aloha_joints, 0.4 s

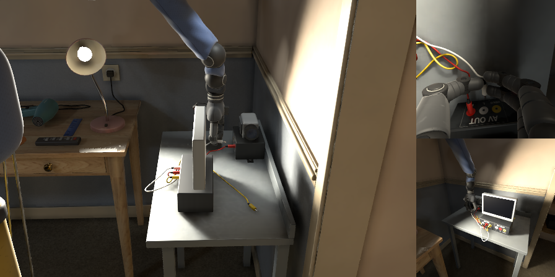R joints 129 84 110 75 34 14 163, -96 -1017 35, 1 -3 -100, 50 -87 3, 1, tips 0 -15 158, 15 5 161, -15 12 161. Torso joints 880. Base. Camera -954 124 787, 55 -70 -46, -79 -62 0
[2.245, 1.474, 1.911, 1.312, 0.589, 0.242, 2.842, 0.01, 0.000, -0.015, 0.158, 0.015, 0.005, 0.161, -0.015, 0.012, 0.161, 0.880, 0.000, 0.000, 0.000]

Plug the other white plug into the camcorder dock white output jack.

[2.250, 1.468, 1.951, 1.267, 0.475, 0.395, 2.811, 0.00, 0.000, -0.010, 0.156, 0.015, 0.000, 0.158, -0.015, 0.006, 0.158, 0.880, 0.000, 0.000, 0.000]
